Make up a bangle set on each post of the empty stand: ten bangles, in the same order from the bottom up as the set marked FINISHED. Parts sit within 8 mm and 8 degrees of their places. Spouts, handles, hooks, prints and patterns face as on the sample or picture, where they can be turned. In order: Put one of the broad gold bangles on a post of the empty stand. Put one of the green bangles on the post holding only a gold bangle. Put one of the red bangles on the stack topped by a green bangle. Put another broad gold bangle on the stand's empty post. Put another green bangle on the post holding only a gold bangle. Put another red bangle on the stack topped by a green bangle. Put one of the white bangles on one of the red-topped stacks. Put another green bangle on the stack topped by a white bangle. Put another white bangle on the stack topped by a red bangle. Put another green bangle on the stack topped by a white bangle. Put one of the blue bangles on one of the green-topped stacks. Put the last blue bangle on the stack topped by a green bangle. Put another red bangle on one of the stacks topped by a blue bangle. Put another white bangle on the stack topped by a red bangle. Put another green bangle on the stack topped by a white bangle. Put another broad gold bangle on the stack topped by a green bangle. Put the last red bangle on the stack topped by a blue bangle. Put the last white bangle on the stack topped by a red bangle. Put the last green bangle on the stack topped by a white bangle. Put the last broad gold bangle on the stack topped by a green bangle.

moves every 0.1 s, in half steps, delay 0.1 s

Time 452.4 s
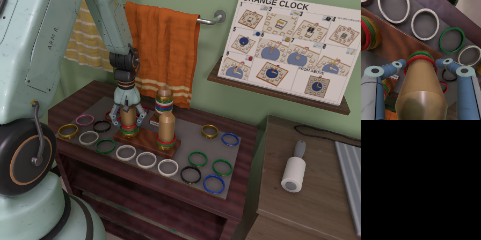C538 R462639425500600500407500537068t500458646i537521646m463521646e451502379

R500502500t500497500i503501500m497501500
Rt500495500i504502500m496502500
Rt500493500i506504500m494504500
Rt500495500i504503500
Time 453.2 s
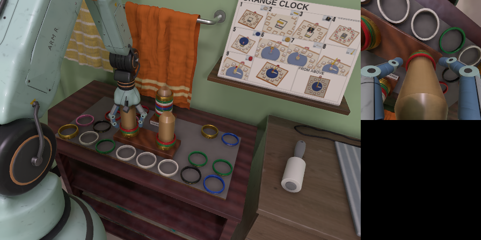C538 R462638425500600500407500537084t500450646i543525646m456525647e451502379

R499430498500492500500
R500404496500484500500
R497398483500480500500
R496410463500478500500
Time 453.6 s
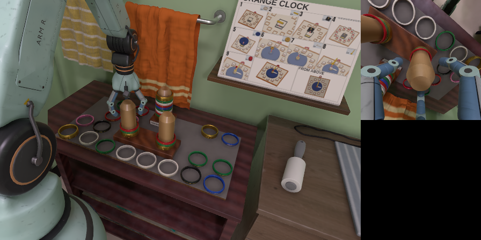C538 R462621424500600500404500530084t500450646i543525646m456525647e449494370

R494440433500474500500
R491476409498474501500t500501500i499500500m501500500
R493524408498474501500t500505500i494497500m506497500
R498562421499474498500t500501500i499500500m501500500
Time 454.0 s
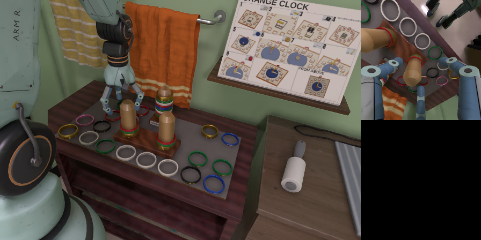C538 R460611409500600501401500511084t500450646i543525646m457525647e445484353

R502590447499474498500m500499500
R504604472498474501500t500499500m499501500
R509610495498476501500m499500500
R509606506500478500500
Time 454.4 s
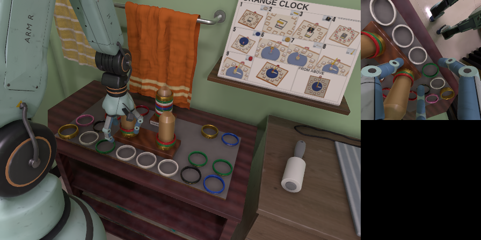C538 R461635399499600500401499489081t500451646i542524646m458524647e450492366

R507586512502484499500
R507562512502492499500
R504536507502496499500
R501516502
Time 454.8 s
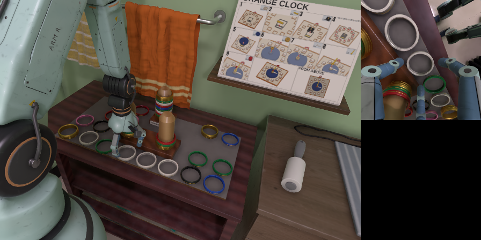C538 R462649401500600500402500481081t500451646i542524646m458524647e455501377

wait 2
R500500500
hold
R500504500m501500500
R498520501t500504500i495497500m505497500
